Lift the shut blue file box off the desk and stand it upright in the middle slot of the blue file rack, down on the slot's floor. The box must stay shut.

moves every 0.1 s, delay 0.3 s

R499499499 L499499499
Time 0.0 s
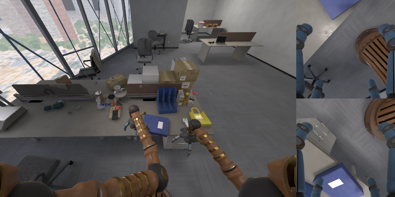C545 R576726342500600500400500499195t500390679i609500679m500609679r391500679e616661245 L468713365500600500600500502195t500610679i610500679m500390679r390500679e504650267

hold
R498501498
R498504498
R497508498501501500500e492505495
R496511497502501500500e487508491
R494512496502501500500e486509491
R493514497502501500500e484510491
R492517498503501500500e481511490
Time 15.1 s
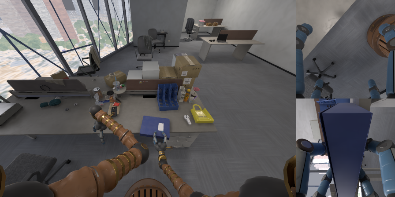C545 R524759374495500600429570496081t500450680i550501680m501550680r451499680e558680242 L402707359500600500600500502195t500610679i610500679m500390679r390500679e483653294

R500489501500500498500m496481493r518504493
R501470504500499494500i482494494m494482494r517506494
R502455507500499490500i482492494m493483494
R505450510500498486500i482491494r517507494
R508450514501498484500
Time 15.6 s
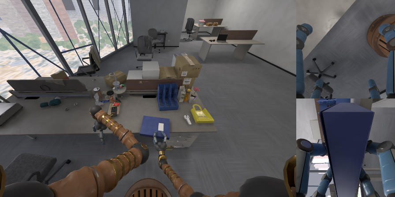C545 R524757375495500600430572496074t500453678i546504677m504546677r455497677e560680241 L402707359500600500600500502195t500610679i610500679m500390679r390500679e483653294

R512452517501498483500i482490494m492483494r517508494
R515454521501498483500
R518456523501498483500i482489494m491483494r517509494
R519458524501498484500
R521461525501498484500i482487494m490482494
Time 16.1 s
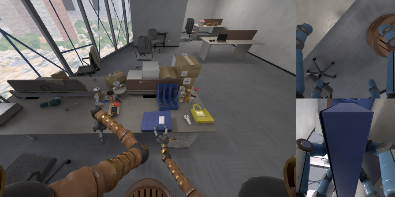C545 R528732382492504600452588492074t500452678i546504677m504546677r455497677e569678228 L402707359500600500600500502195t500610679i610500679m500390679r390500679e483653295

R520464525501498484500
R517472521501498487500i482486494m489483494r517510494
R514478517501499490500
R513479516501499490500
R517476520500499488500t500514495i482485493m488483494r517511494
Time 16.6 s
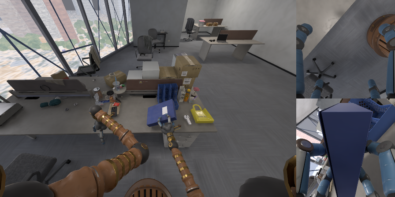C545 R539711396489508599483598490074t500452678i546503677m504546677r455497677e565679227 L402707359500600500600500502195t500610679i610500679m500390679r390500679e483653294

R521473526500499485500
R524473529500499483500m487483493r517512493
R523476528500498483500
R523479526500498483500
R521481524500498483500m486483494r517513494
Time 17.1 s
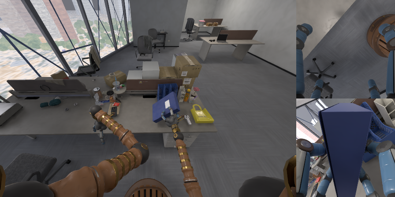C545 R549699408489511599508599490074t500452678i546503677m503546677r455497677e558680235 L402707359500600500600500502195t500610679i610500679m500390679r390500679e483653294

R520484521500498483500
R518487519500498483500m485483493
R514491516500498483500
R512493513500499483500m484482493r517514493
R508496509501499483500
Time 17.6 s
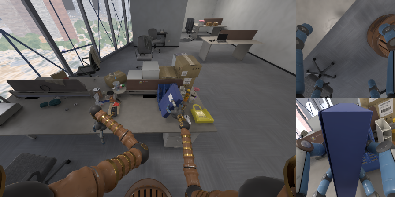C545 R561689423489516598541591490074t500452678i546503677m503546677r455498677e556680250 L402707358500600500600500502195t500610679i610500679m500390679r390500679e483653294

R504499505500498483500
R502500501500499489500
R500498499501500496500
R499498499
hold
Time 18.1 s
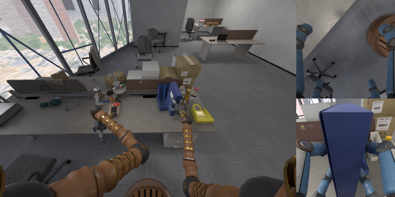C545 R567687430491521597569572491074t500452678i546503677m503546677r455498677e555679258 L402707358500600500600500502195t500610679i610500679m500390679r390500679e483653294

hold
hold
R499498498
hold
R499498498
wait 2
R498498516502500500500
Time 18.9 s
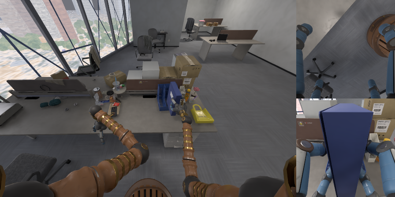C545 R567687430492521598571569491074t500452678i546503677m502546677r455498677e555679258 L402707358500600500600500502195t500610679i610500679m500390679r390500679e483653294

R496497534503500500500
R495496545
R496498548
R495498547
R495498544
R496499538
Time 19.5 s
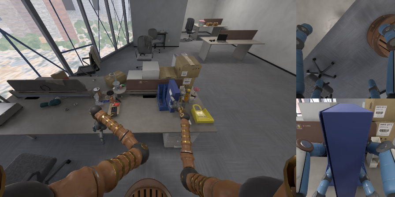C545 R566686443492518598571570493074t500452678i546503677m502546677r455498677e553676271 L402707358500600500600500502195t500610679i610500679m500390679r390500679e483653294

R497500531
R498502523
R498504517
R498507510
R498510505
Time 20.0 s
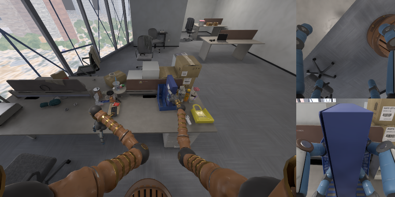C545 R564687466492518598571570493074t500452678i546503677m502546677r455498677e554667293 L402707358500600500600500502195t500610679i610500679m500390679r390500679e483653293

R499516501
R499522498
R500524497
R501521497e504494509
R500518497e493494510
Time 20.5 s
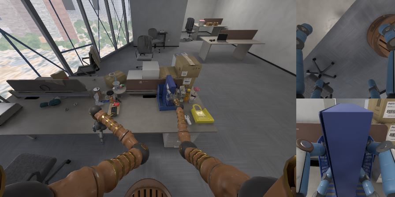C545 R563693473492518598571570493074t500452678i546503677m502546677r455498677e557663301 L402707358500600500600500502195t500610679i610500679m500390679r390500679e483653293

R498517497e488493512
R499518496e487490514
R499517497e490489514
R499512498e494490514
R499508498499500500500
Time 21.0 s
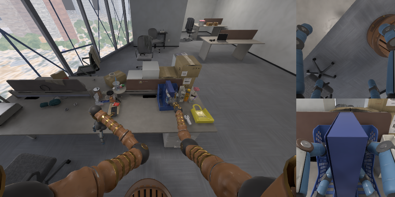C545 R564706472492518598571570493074t500452678i546503677m502546677r454498677e558660304 L402707358500600500600500502195t500610679i610500679m500390679r390500679e483653293

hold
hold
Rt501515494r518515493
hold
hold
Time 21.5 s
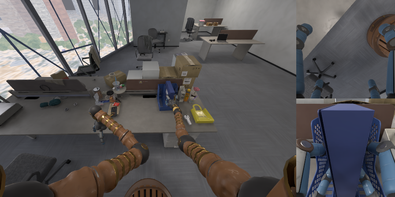C545 R564713472492518598572570493074t500452678i546503677m502546677r454498677e555658308 L402707358500600500600500502195t500610679i610500679m500390679r390500679e483653293

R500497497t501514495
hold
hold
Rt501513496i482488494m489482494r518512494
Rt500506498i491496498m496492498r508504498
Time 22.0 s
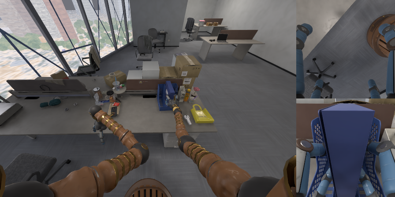C545 R564713472492519598572569493074t500453677i546503677m502546677r454498677e555658307 L402707358500600500600500502195t500610679i610500679m500390679r390500679e483653293

Rt500499500i500499500m499500500r500500501
Ri501500500m500501500r499500500
Rt500498500i501499500m499501500r498501500
Rt500498500i502499500m499502500r498501500
Rt500497500i503498500m499503500r497501500
Rt500489500i512497500m498512500r488502500
Rt500482501i517497501m498517501r480503501
Ri516498501m498516501
Rt500493501r490501501
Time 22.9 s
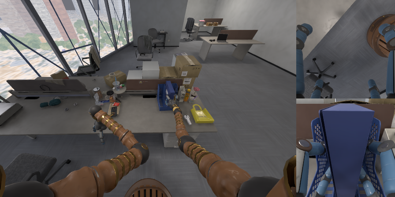C545 R564713472492518598571570493083t500448678i550503678m502550678r451497678e555658307 L402707358500600500600500502195t500610679i610500679m500390679r390500679e483653293

hold
hold
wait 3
R500497497
hold
hold
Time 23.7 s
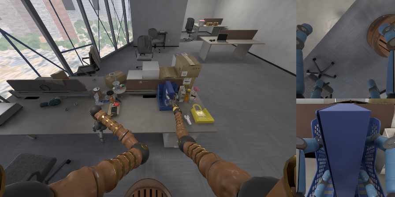C545 R564713472492518598571570493116t500432679i568501679m500568679r432500679e555658307 L402707358500600500600500502195t500610679i610500679m500390679r390500679e483653293

R500497496
R500497494
R501496488
R503494479
R503491470
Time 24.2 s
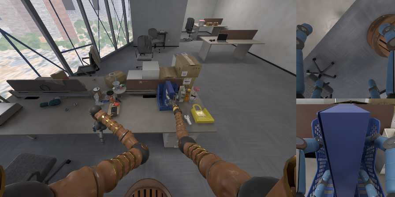C545 R564713471492518598571570493116t500432679i568501679m500568679r432500679e555659306 L402707358500600500600500502195t500610679i610500679m500390679r390500679e483653293

R502489465
R502488462
R502487459
R502487458
R501488463
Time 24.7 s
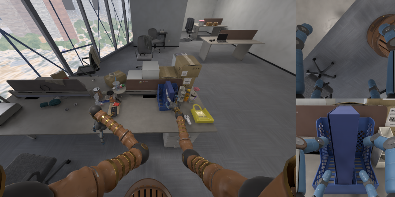C545 R565710458492519598571570492116t500432679i568501679m500568679r432500679e559668290 L402707358500600500600500502195t500610679i610500679m500390679r390500679e483653294

R501490471
R500494485
hold
R499499499
hold
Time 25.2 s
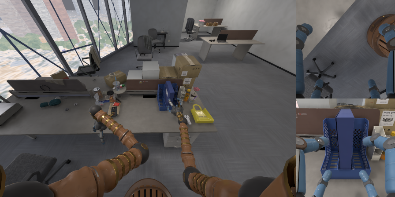C545 R567705439492519598571570492116t500432679i568501679m500568679r432500679e557677269 L402707358500600500600500502195t500610679i610500679m500390679r390500679e483653294

hold
hold
R500498499
hold
hold
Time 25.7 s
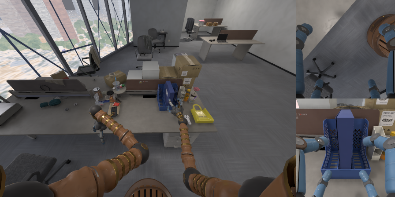C545 R566705439492519598571570493116t500432679i568501679m500568679r432500679e557677267 L402707358500600500600500502195t500610679i610500679m500390679r390500679e483653294

hold
hold
hold
hold
hold
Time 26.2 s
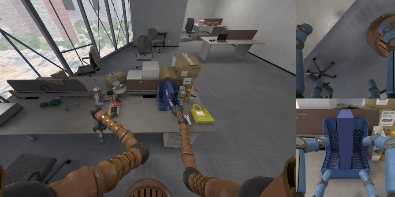C545 R567705439492519598571570493116t500432679i568501679m500568679r432500679e557677267 L402707358500600500600500502195t500610679i610500679m500390679r390500679e483653294

hold
hold
hold
hold
hold
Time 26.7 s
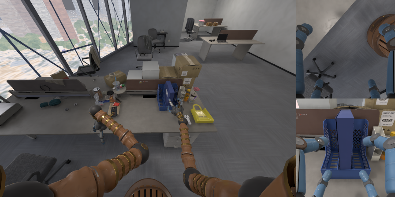C545 R567705439492519598571570493116t500432679i568501679m500568679r432500679e557677267 L402707358500600500600500502195t500610679i610500679m500390679r390500679e483653294

done
